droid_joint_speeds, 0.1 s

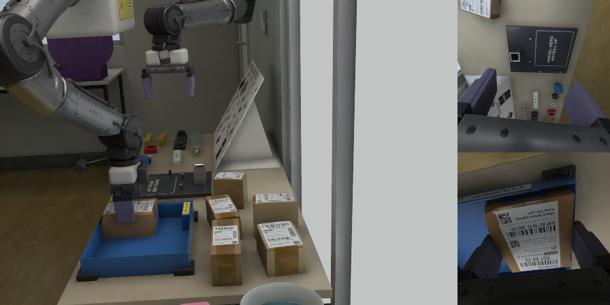R joints -31 69 -40 128 19 -59 63, 109 -347 56, 0 0 -100, 0 100 0, 94. L joints 75 -11 -104 117 71 -85 32, 198 -139 268, 0 -3 -100, -99 15 0, 94. Torso joints 511. Base. Camera 319 -1421 496, 1 96 -29, 100 -3 -5

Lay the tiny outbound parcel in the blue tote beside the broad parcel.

[-0.01, 0.03, 0.01, 0.04, 0.00, -0.01, 0.02, 0.00, 0.00, 0.00, 0.00, 0.00, 0.00, 0.00, 0.00, 0.00, 0.001, 0.000, 0.000, 0.00]
